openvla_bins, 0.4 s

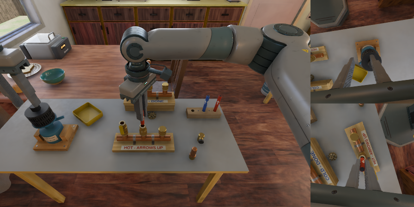R -49 42 557, 0 73 69, -50 60 -63, 13. L -409 -5 487, 0 73 68, -100 0 0, 45. Base. Head 0 43. Camera 589, 0 -73 -69

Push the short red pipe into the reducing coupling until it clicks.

128 131 131 128 128 128 0 128 128 128 128 128 128 90 128 128 128 128 128
